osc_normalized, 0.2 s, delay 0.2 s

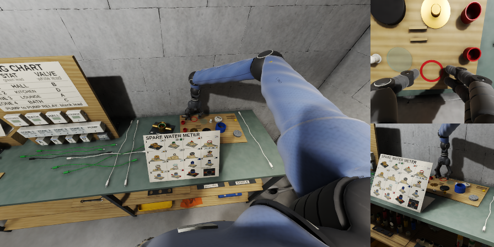R 912 -326 39, 0 0 -100, 31 95 0, 60, tips 0 -42 177, 15 40 178, -15 40 178. Base. Head -16 46. Camera 136 -29 824, 66 -19 -72, -28 -96 0

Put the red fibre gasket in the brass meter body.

[-0.002, 0.000, 0.002, 0.000, 0.000, 0.000, 0.21, 0.000, 0.000, 0.000, 0.000, 0.000, 0.000, 0.000, 0.000, 0.000, 0.000, 0.000, 0.000, 0.000, 0.000]
